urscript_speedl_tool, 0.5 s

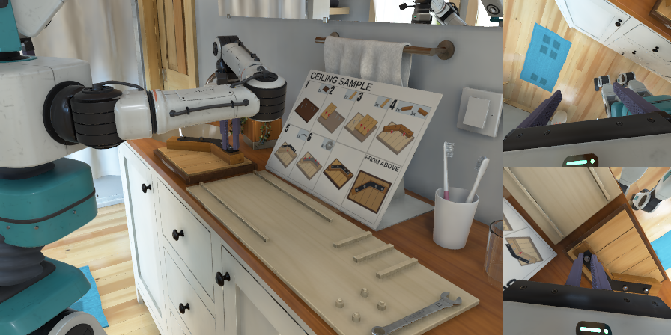R -62 365 1130, 0 100 0, -96 0 27, 19. L -649 216 1182, 1 100 0, 90 0 -43, 128. Base. Camera 439, 0 36 93, 100 1 0

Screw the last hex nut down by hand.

speedl(in_tool([0.000, 0.000, 0.000, 0.00, 0.00, 0.00]), a=5) # right
rq_move(231) # right
speedl(in_tool([0.000, 0.000, 0.000, 0.00, 0.00, 0.00]), a=5) # left
rq_move(0) # left
set_base([0.000, 0.000, 0.000])
